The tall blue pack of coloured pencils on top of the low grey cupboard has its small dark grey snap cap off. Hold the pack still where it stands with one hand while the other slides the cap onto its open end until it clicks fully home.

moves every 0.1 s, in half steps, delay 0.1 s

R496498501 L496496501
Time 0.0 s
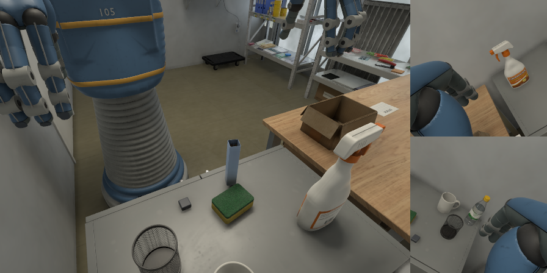C538 R428544348500600500544500410153t526483696i537667699m507668700r478668694e373396439 L572540415500600500456500590153t526517696i537333698m507332700r478331694e521401519

Ri499500500m500497500
Ri496500500m500469498r500484502
Ri493500499m501431477r500434490
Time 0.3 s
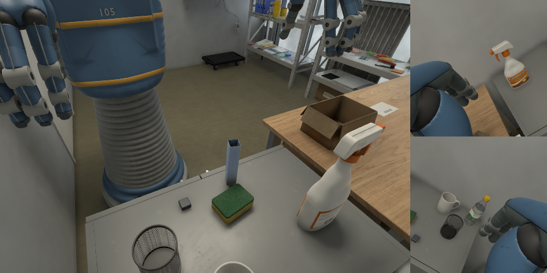C538 R428544347500600500544500410153t526483696i536667698m507665700r478668694e373396439 L572540415500600500456500590153t526517696i537333698m507332700r478331694e522401519

Ri492500499m503415440r502407454
Ri494501499m503440434r504423417
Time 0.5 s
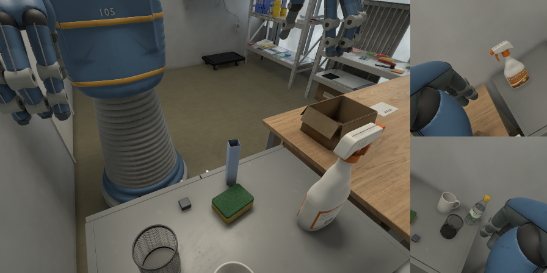C538 R428544348500600500544500410130t526483696i531666698m507612686r478620690e373396439 L572540415499600500456500590153t526517696i537333698m507332700r478331694e522401519

R499496501m503476454r504466428
Ri499500500m501494482
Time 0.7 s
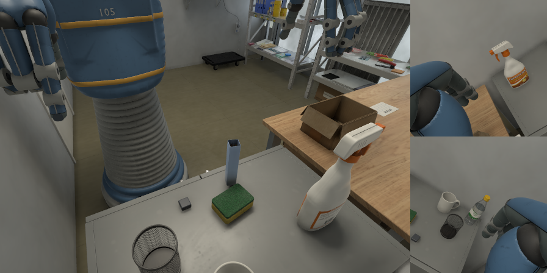C538 R428544348500600500544500410111t526483696i527668697m510572635r481565628e373396439 L572540415500600500456500590153t526517696i537333698m507332700r478331694e522401519

Rm500498490r500500489
Rm500500493
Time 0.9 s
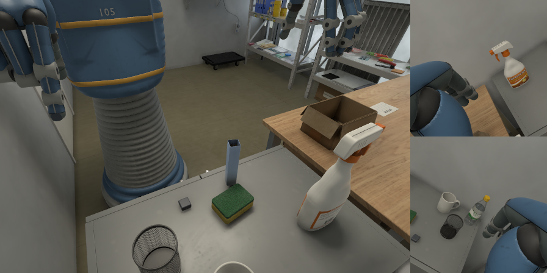C538 R428544348500600500544500410110t526482696i527668697m511570626r482565608e373396439 L572540415500600500456500590153t526517696i537333698m507332700r478331694e522401519

R496498501r500500499
Li501500500m501500500r500517502
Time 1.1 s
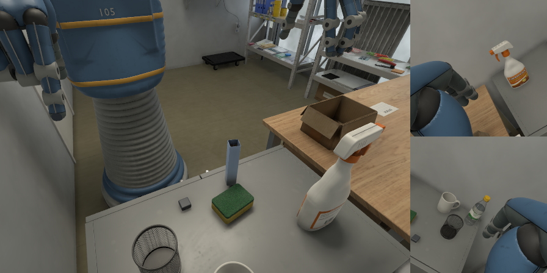C538 R428544348500600500544500410110t526482696i527667697m510570621r481564606e373396439 L572540415500600500456500590153t526517696i537333698m507332700r478331694e522401519

Li503500500m502500500r500566490
Li504500500m503500500r502593454
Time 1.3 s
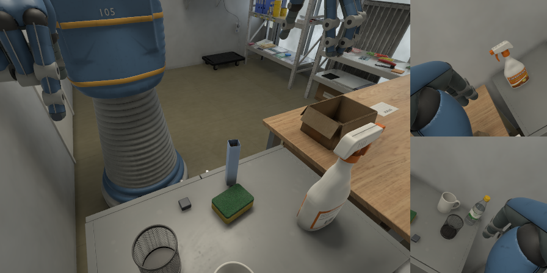C538 R428544348500600500544500410110t526482696i527667697m511570620r482564606e373396439 L572540415500600500456500590153t526517696i537333699m507332700r478336694e522401519

Lm503500500r504577417
Lr504534428
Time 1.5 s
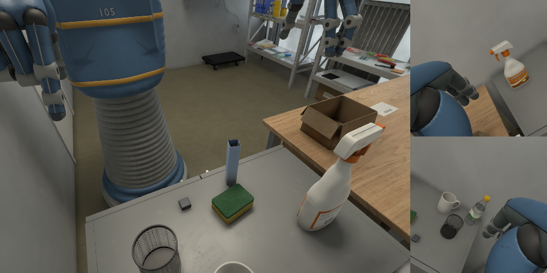C538 R428544348500600500544500410110t526482696i527667697m511570620r482565606e373396439 L572540415499600500456500590153t526517696i541333699m510332700r479418663e521401519

hold
Lr500500490
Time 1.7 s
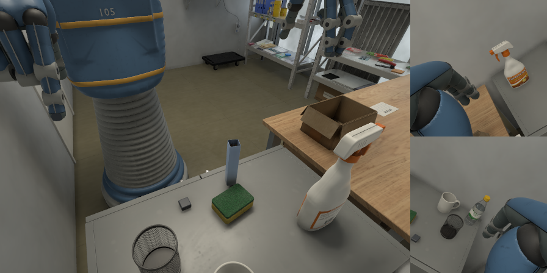C538 R428544348500600500544500410110t526482696i527667697m511570620r482565606e373396439 L572540415500600500456500590153t526518696i541333699m511332700r482436612e521401519

Rt500501500i500499500 Lt500499500i501502501m500501500
R511502498500494500500t500509502i499491503 L495504491500500503500t500491502i501513501m500509500r500500499
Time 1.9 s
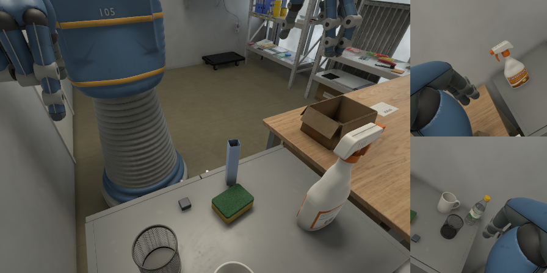C538 R428544348500600500544500410110t526482696i527667697m511570620r482565606e373396439 L572540415500600500456500590153t526518696i541333699m511332700r482436607e521401519

R533512491500486500500t500514502i499487502 L488516478497502508500t500486502i500515501m500512500
R559524484500474500500t500514501i500483501 L482534457494504517500t500486502i500511500m500512500
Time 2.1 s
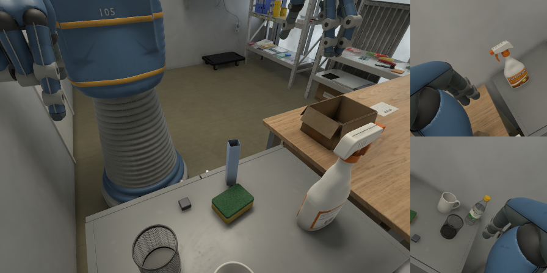C538 R429544347500600500545500411103t526487697i526662699m511570620r482565606e373397437 L572540414499600500456500590147t526513697i542343700m511338700r482436607e523403519

R580534478499464499500i500488500 L475550438491506525500t500492500i500510499m500512500
R587538476499456499500t500504500i500489500 L471558431489508532500i500511500m500512500
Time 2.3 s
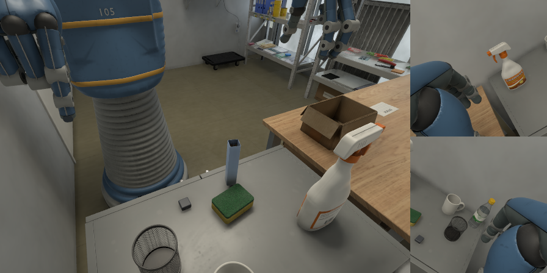C538 R434546346499600500552501415088t526496698i527649700m511570620r482565606e373400431 L570543410494600499457499590131t526504699i542349700m511346699r482436607e530408518

R584540479500452497500i500487500 L471556431487508536500t500500498i500511500m500512500
R574538480500450497500t500503498i500488500 L473552438486508538500t500496498i500513500m500512500
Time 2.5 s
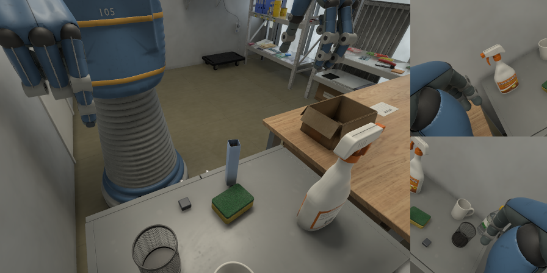C538 R442550344498600500563501422081t527500699i526643700m511570620r482565606e371404422 L567549404485599497460496591119t527501699i542357700m511354699r482436607e539417518

R567536481500450494500t500510500i500489500 L475546444483506538500t500490500i500512500m500512500
R563536483500450494500t500512500i500488500 L476546448482506539500t500489500i500512500m500512500
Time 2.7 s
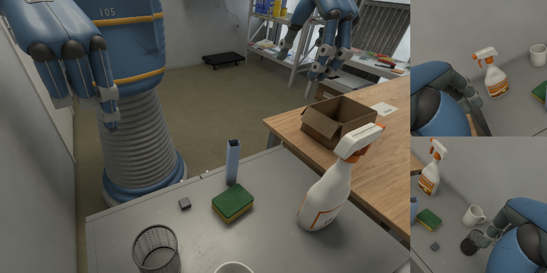C538 R449554342497600501574502432075t527501698i527635700m511570620r482565606e367409413 L565553398474596495463494593109t527498698i542366700m511362700r482436607e548427519

R560538482500450494500t500511500i500488500 L478544450482506539500t500489500i500512500m500512500
R557540482500450494500t500510500i500490500 L478546450483506540500t500489500i500511500m500512500
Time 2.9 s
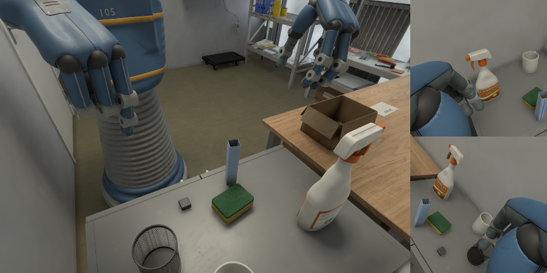C538 R454557341497600501583502444063t527510698i527627700m511570620r482565606e364415404 L562557394464593493466494594094t527491698i542373700m511370700r482436607e556439520

R554540482500450494500t500511500i500495500 L479546451483506540500t500489500i500505500m500511500
R552542482499450493500t500511500i500497500 L478546452483506540500t500489500i500503500m500505500e546648471
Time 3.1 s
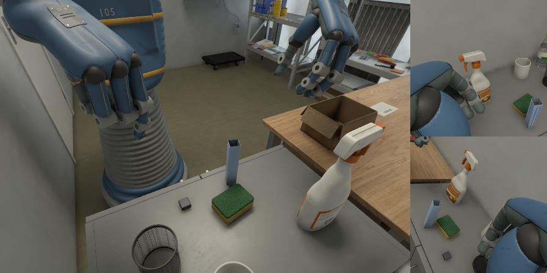C538 R458560340497600501588503453056t527514698i527622700m511570620r482565606e362419399 L561560390456589491468494595083t527486698i542379700m511376700r482436607e559445520

R549544485500452494500t500511500 L476546454482504539500t500489500m500503500
R547548486500452494500t500499500 L475546452482504539500t500489500
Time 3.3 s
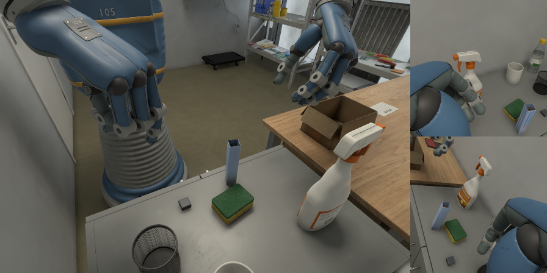C538 R464564338498600500595502470046t527523698i527620700m511570620r482565606e359432388 L558565385444582489472493596070t527477698i542381700m511381700r482436607e564461517

R547550486500452494500t500501500i500495500m500500498r500500499 L472548452484504539500t500499500i500502500m500502500r500500499
R547556486500450494500t500504500i500499500m500499500r500500501 L471552451484504539500t500497499i500504499m500503499r500500496
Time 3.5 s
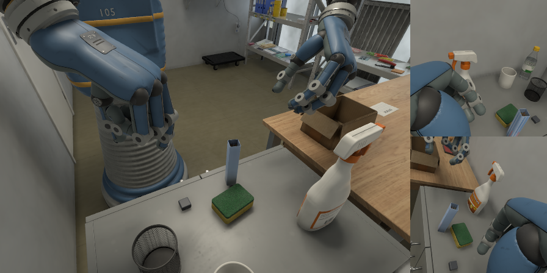C538 R469568337498600500599502484045t527524698i527620700m511570620r482565606e359442382 L556568381435575487475494597063t527471698i542382700m511382700r482436607e565472513

R544560486500450494500t500507500m500500501r500500501 L465554448484504539500t500499500i500501500m500501500r499500500
R542568486500450494500m500500501 L461558446484504539500t500495500i500501500m500501500r500500499
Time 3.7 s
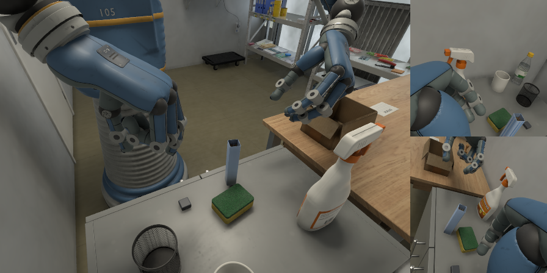C538 R472572336498600500600502495042t527525698i527617700m511570619r482565606e359448380 L554571378429569487477495597062t527472698i542384700m511383699r482436605e566477510

R540574487500452494500t500503500 L457560442484504539500t500498500i500498500m500498500r500500502
R536578491500456497500r500500499 L453562443487504536500
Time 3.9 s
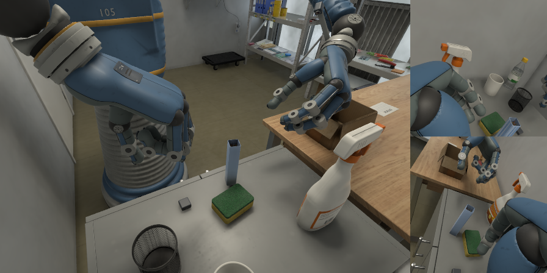C538 R477579334499600500599501514038t527530698i527619700m511570620r482565607e364466375 L550577372420558486480497598059t527468698i542384700m511384699r481436605e563493501

R530582494500460497500 L448560447489504532500
R526584495500462497500 L445558453490504528500
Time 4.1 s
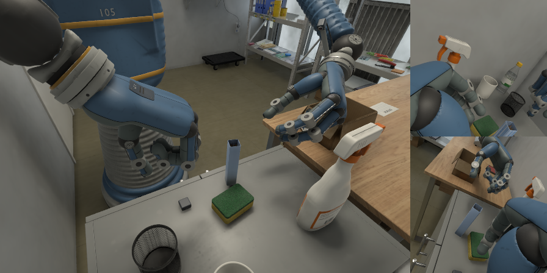C538 R479584333499600500597501524038t527531698i527619700m511570620r482565607e367472374 L547580368415551486482498598059t527468698i542383699m511382699r482436606e562498497

R520588498500470497500 L442552458492502521500
R514590501499480499500 L439548464495500513500
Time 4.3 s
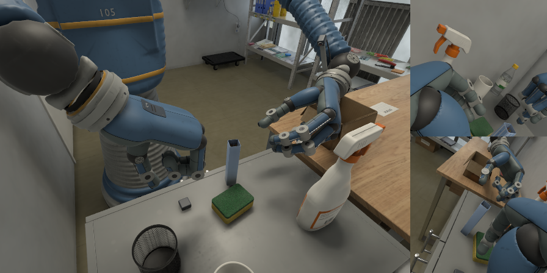C538 R483593332499600501593500538037t527531698i527619700m511570620r482565606e377489377 L543586363410541486485499599060t527468698i542382699m511382699r482436606e555513487

R507582505497490500500 L442538472
R501564507 L451528483
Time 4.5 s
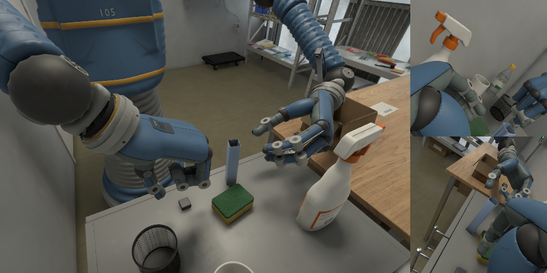C538 R484601332500600502590500543037t527531698i527619700m511570620r482565606e382499380 L538590359408538486485500599060t527468698i542382699m511382699r482436606e552517484

R497538508 L468516492
hold
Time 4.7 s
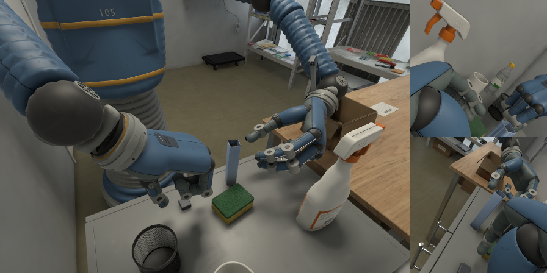C538 R485605332500600501590500544037t527531698i527619700m511570620r482565606e384502381 L535592358408537486485500599060t527468698i542382699m511382699r482436606e551518483

L490498501
hold
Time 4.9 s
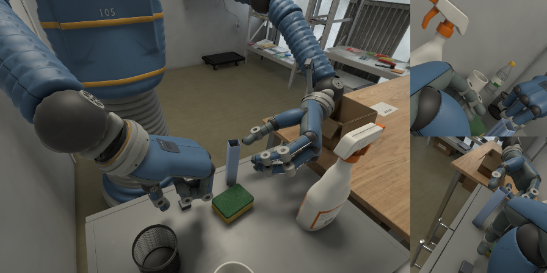C538 R485608332500600501590500544037t527531698i527619700m511570620r482565606e385504381 L533594357408537486485500599060t527468698i542382699m511382699r482436606e551518483

hold
R497510517499500499500t500506500i500496500
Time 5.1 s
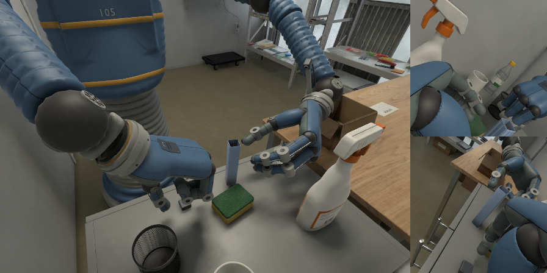C538 R485608332500600500590500544037t527531698i527619700m511570620r482565606e385504381 L533594357408537485484500599060t527468698i542382699m511382699r482436606e551518483

R499528525t500508500i501488500
R499544528t500508500i501488500
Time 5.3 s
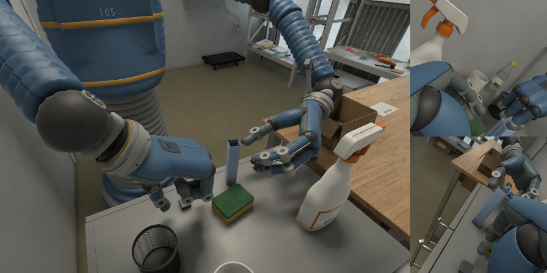C538 R485609332500600500590500544033t527534698i527617700m511570619r482565606e384504381 L533594357408538485484500599060t527468698i542382699m511382699r482436606e551518483

R496548523t499506500i500494500
R494532514t500501500
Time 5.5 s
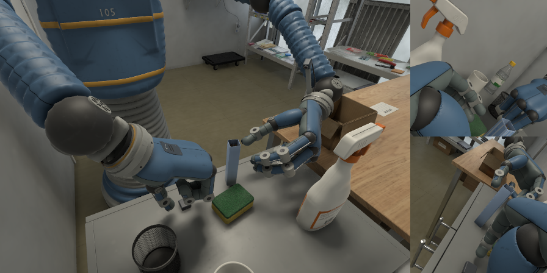C538 R486613334500600500590500544024t527539698i528608700m511570619r482565606e385507382 L533594357408538485484500599060t527468698i542382699m511382699r482436606e551518483

R493514510t500505499i500495499m500500499r500500499
Rt500503500i500498500m500501500r500500501
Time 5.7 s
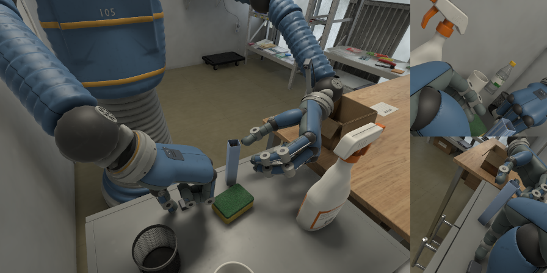C538 R486616335500600500590500544022t527540698i528608700m511570619r482565606e386509383 L533594357408538485484500599060t527468698i542382699m511382699r482436606e551518483

Rt500504499i500496499m500500499r500500499
Rt500508498i501491498m500500496r500500496
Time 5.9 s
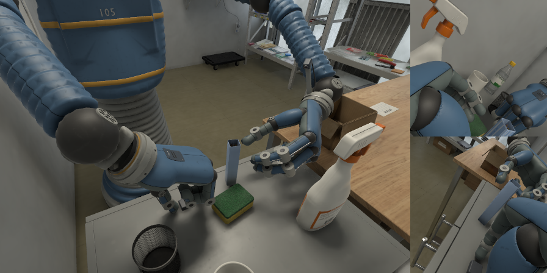C538 R486616335500600500590500544019t527543698i528607700m511570619r482564606e386509383 L533594357408538485484500599060t527468698i542382699m511382699r482436606e551518483

Rt501510498i502489498m500499495r500500495
Rt501514497i502487497m500499495r500500495 L482498501t500495500i500504500m500504500
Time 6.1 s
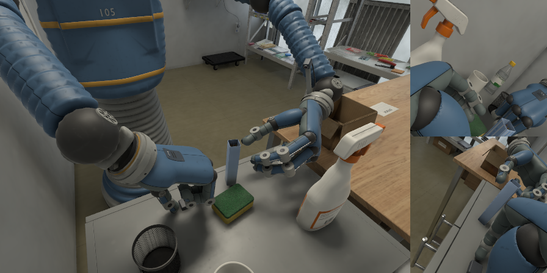C538 R486616335500600500590500544013t527547697i529602699m511570616r482565603e386509383 L533594357408538485484500599060t527468698i542382699m511382699r482436606e551518483

R490498507t502518495i503482495m500500495r500500495 L458502498500498500500
Rt501517495m500500495r500500495 L435510495m500504500
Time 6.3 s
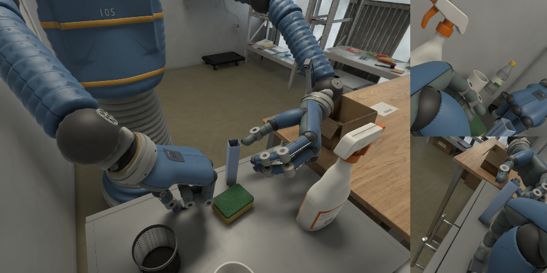C538 R487617335500600500590500544008t527550696i529599698m511569613r482565600e386509383 L532594357408538485484500599055t527466698i542385699m511384699r482436606e551518484

Rt502518495i503482494m500500495r500501496 L424516491t499497500i500504500m500504500
Rt502518495i503481494m500500495r500501496 L434516493t499497500m500504500
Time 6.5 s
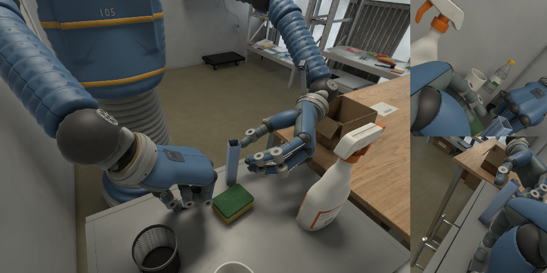C538 R486617335500600500590500544007t527551696i529598698m511569610r482565597e386510383 L527595356408537485484500599051t527464698i542386699m511386699r482436606e552517485

Rm500500495r500501496 Lt500497500i500503500m500504500
R491488508t502518495m500500496r500501496 L482502501t500496500i500503500m500504500
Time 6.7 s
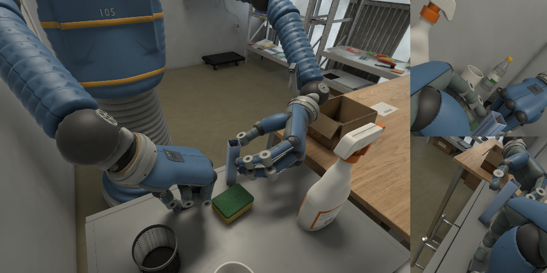C538 R486617335500600500590499544007t527551696i530598698m511569607r482566595e386510383 L522597356408537485484500599047t526462698i542389699m511389699r482436606e552517485

R493472510m500501497r500502497 Lt500496500i500503500m500504500
R497444511499504499500 Lt500496500i500503500m500504500
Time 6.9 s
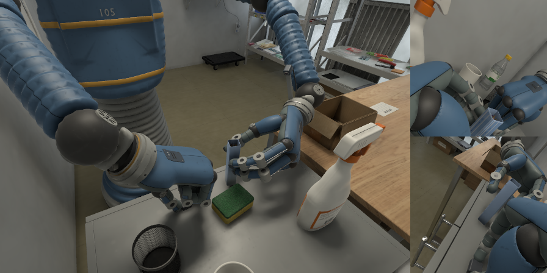C538 R486616335500600500590500544007t527551696i530598698m511569604r482566592e386508383 L520597355409537485484500599042t527460698i542391699m511392699r482436606e552518485

R504410513499508499500t502519495m500502498r499502498 Lt500496500i500503500m500504500
R512386516499514499500 Lt500496500i500503500m500504500
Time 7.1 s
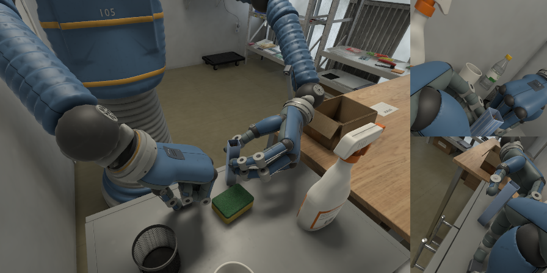C538 R487612335500600500590500543007t527551696i530598698m511570603r482568591e382501380 L520598355408537485484500599038t527457698i542393699m511394699r482436606e552518485

R522374523500518500500 Lt500496500i500503500m500504500
R533376530500522500500 Lt500496500i500503500m500504500
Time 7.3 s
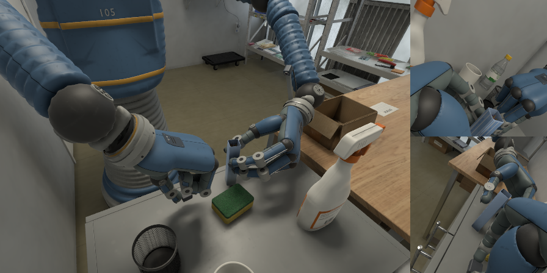C538 R488603336501600499592500539008t527551697i530598698m511572602r481569590e379490378 L520597355408537485484500599033t527455698i542395699m511397699r482436606e552518485

R543382534501524499500 Lt500496500i500503500m500504500
R554392540501524499500 Lt500496500i500503500m500504500
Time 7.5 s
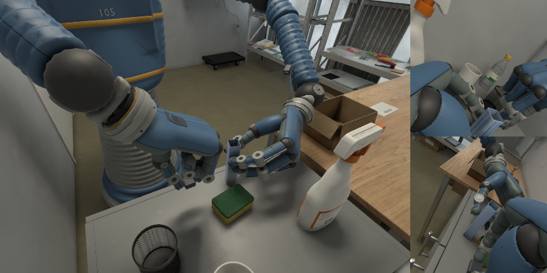C538 R491593338500600499594500533008t527551697i530598698m511572602r481569590e379480378 L520597355408537485484500599028t527452698i542397699m511399699r482436606e552518485

R565400546501524499500 Lt500501500i500503500m500499500
R574414554501522499500 Li500503500
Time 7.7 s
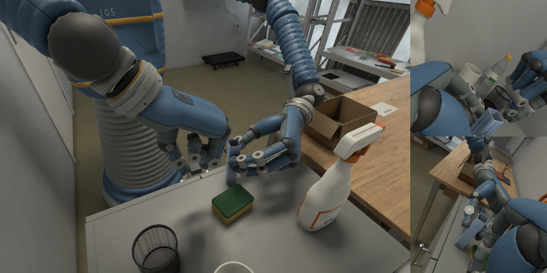C538 R496584342501600499597500526008t527551697i530598698m511572602r481569590e380472380 L520597355408537485484500599026t527451698i542398699m511400700r482436606e552518485

R584426558501520499500 Li500504501
R584448558500516500500
